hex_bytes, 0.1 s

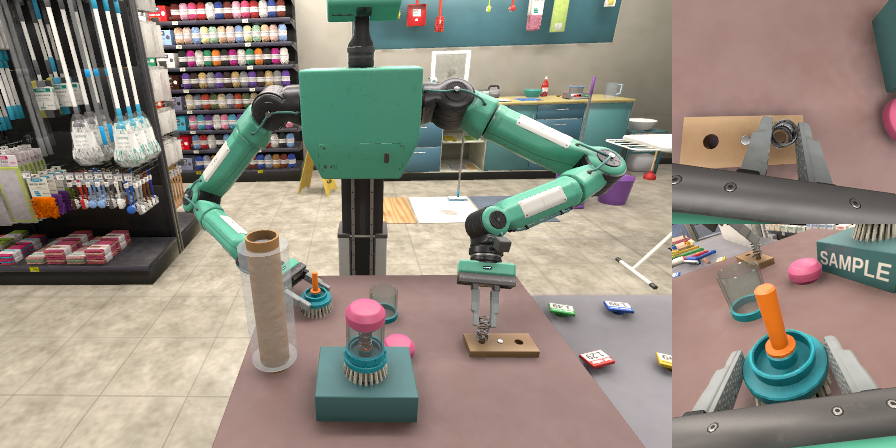R -64 537 828, 82 29 -50, -52 1 -85, 75. L 291 505 674, -14 78 -61, -97 0 22, 22. Camera 573, -1 38 92, 100 3 0

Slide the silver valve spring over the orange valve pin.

8008008008008008005D184486C7907C9800842D26
